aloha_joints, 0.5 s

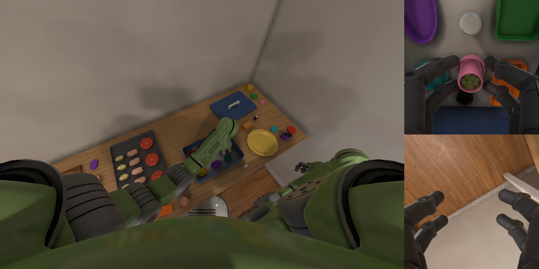R joints 62 -21 48 88 115 154 56, 240 -502 125, 0 0 -100, 100 -6 0, 67, tips 18 -42 147, 18 41 146, -18 42 146, -18 -42 146. L joints -42 10 25 65 137 124 26, 425 -118 57, 0 -1 -100, 89 46 0, 30, tips 19 23 146, 18 -23 147, -18 -23 147, -18 23 147. Torso joints 744. Base. Head 0 60. Camera 98 -2 813, 49 0 -87, 0 -100 0
[-0.737, 0.180, 0.439, 1.135, 2.389, 2.169, 0.458, 0.24, 0.019, 0.023, 0.146, 0.018, -0.023, 0.147, -0.018, -0.023, 0.147, -0.018, 0.023, 0.147, 1.089, -0.361, 0.840, 1.533, 2.006, 2.686, 0.972, 0.53, 0.018, -0.042, 0.147, 0.018, 0.041, 0.146, -0.018, 0.042, 0.146, -0.018, -0.042, 0.146, 0.744, 0.000, 0.000, 0.000, 0.001, 1.052]

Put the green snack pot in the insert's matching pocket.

[-0.675, 0.060, 0.597, 1.266, 2.189, 2.467, 0.196, 0.24, 0.019, 0.023, 0.146, 0.018, -0.023, 0.147, -0.018, -0.023, 0.146, -0.018, 0.023, 0.146, 0.848, -0.364, 0.829, 1.535, 2.020, 2.667, 1.111, 0.52, 0.018, -0.041, 0.147, 0.018, 0.040, 0.146, -0.018, 0.041, 0.146, -0.018, -0.041, 0.146, 0.747, 0.000, 0.000, 0.000, 0.001, 1.052]
